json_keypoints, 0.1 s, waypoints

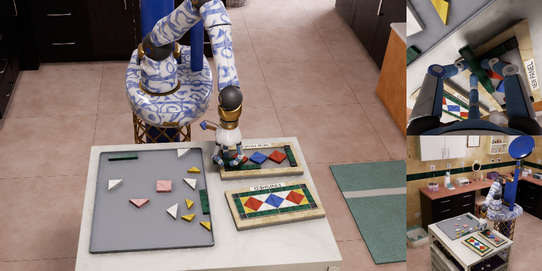R 446 220 874, 0 -1 -100, -49 87 -1, 25, tips 0 -20 146, 20 11 146, -17 9 146. Base. Camera 1767 33 2001, -79 6 -61, 7 100 1
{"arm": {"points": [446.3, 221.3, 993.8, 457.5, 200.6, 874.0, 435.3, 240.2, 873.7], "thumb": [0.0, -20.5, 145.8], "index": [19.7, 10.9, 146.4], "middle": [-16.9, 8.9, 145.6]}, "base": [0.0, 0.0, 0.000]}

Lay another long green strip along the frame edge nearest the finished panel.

{"arm": {"points": [450.8, 310.4, 993.4, 458.4, 296.4, 873.4, 444.0, 323.3, 873.3], "thumb": [0.0, -18.2, 145.0], "index": [13.7, 7.3, 143.8], "middle": [-13.9, 7.9, 144.6]}, "base": [-0.2, 0.1, 0.000]}
